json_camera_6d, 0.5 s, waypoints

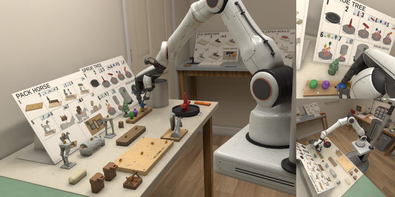R -29 12 1564, -9 99 14, -63 -17 76, 1, tips 22 50 176, 23 81 178, 9 64 89, -14 60 80, -31 60 72. Base. Camera 1341, -8 -96 -27
{"arm": {"position": [-0.029, 0.012, 1.564], "rotation": [-0.774, 0.017, -0.633, -0.626, -0.170, 0.761], "gripper": 0.001, "thumb": [0.022, 0.050, 0.176], "index": [0.023, 0.081, 0.178], "middle": [0.009, 0.064, 0.089], "ring": [-0.014, 0.060, 0.080], "little": [-0.031, 0.060, 0.072]}, "base": [0.000, 0.000, 0.000]}

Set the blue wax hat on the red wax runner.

{"arm": {"position": [0.112, -0.026, 1.539], "rotation": [-0.327, 0.066, -0.943, -0.945, -0.007, 0.327], "gripper": 0.000, "thumb": [0.024, 0.068, 0.170], "index": [0.026, 0.064, 0.172], "middle": [0.009, 0.064, 0.089], "ring": [-0.014, 0.060, 0.081], "little": [-0.031, 0.060, 0.072]}, "base": [0.000, 0.000, 0.000]}
